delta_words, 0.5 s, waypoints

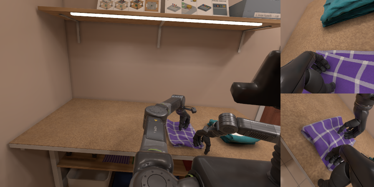R 354 491 613, 2 100 -6, -33 7 94, 53, tips 15 13 124, 21 81 125, 4 81 125, -12 81 122, -27 83 109. L 313 491 807, -9 99 -8, -77 -12 -63, 37, tips 15 -21 125, 21 -73 125, 4 -73 125, -12 -74 122, -27 -76 109. Base. Camera 510, 2 31 95, 100 -6 0

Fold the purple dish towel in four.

R right 1 up 6 tipaway 0 close 1t500500500i499498500m500502501r500500500l500501500 L left 1 up 19 away 2 tipaway 0 open 3t500501500i499497502m500499500r500500500l500500500 B500500500
